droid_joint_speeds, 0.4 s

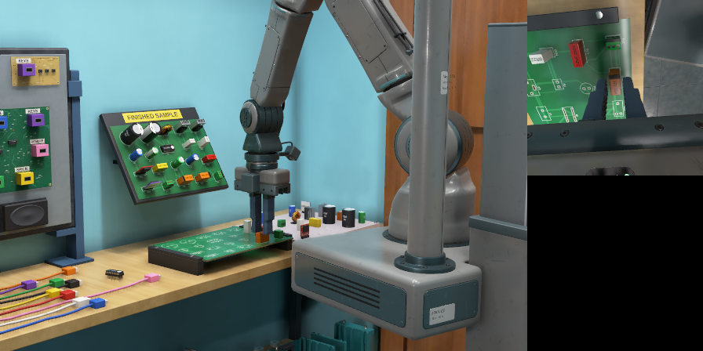R joints -31 27 -17 129 17 26 76, 426 104 48, -1 0 -100, -97 -25 1, 19. Torso joints 510. Base. Camera -937 1014 407, 82 -55 -15, -56 -83 0

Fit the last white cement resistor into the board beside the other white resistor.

[0.18, -0.05, -0.07, -0.12, -0.06, 0.17, -0.16, 0.83, 0.000, 0.000, 0.000, 0.000]
